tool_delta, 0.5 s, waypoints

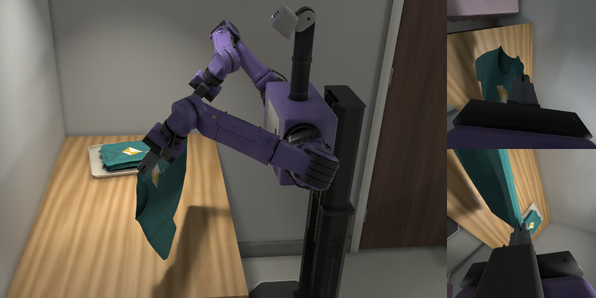R -100 664 1607, -59 80 13, -78 -60 16, 4. L -191 663 1182, -58 80 13, -78 -60 17, 4. Base. Camera 1069, 1 46 89, 100 -3 0

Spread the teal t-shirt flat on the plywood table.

R492579561492507491498 L491544534492508491496 B500500500
